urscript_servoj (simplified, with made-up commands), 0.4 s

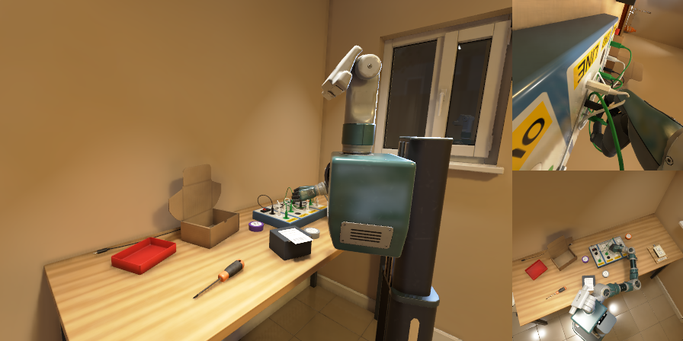R joints 132 137 -113 80 127 -64 -151, 283 -665 76, 80 -44 -41, 49 87 2, 0, tips 17 37 106, 19 58 108, 7 46 62, -10 43 55, -22 42 50. Torso joints 668. Base. Camera 124 665 453, 26 -95 -16, -96 -27 2
servoj([2.3125, 2.3829, -1.9749, 1.4031, 2.2174, -1.1201, -2.6330])
rq_move(254)
set_thumb([0.017, 0.037, 0.106])
set_index([0.019, 0.058, 0.108])
set_middle([0.007, 0.046, 0.062])
set_ring([-0.010, 0.043, 0.055])
set_little([-0.022, 0.042, 0.050])
set_torso([0.668])
set_base([0.000, 0.000, 0.0000])

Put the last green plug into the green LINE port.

servoj([2.3235, 2.3901, -1.9833, 1.3946, 2.2168, -1.1229, -2.6509])
rq_move(255)
set_thumb([0.020, 0.053, 0.096])
set_index([0.022, 0.042, 0.098])
set_middle([0.007, 0.045, 0.063])
set_ring([-0.011, 0.044, 0.055])
set_little([-0.021, 0.041, 0.051])
set_base([0.000, 0.000, -0.0002])
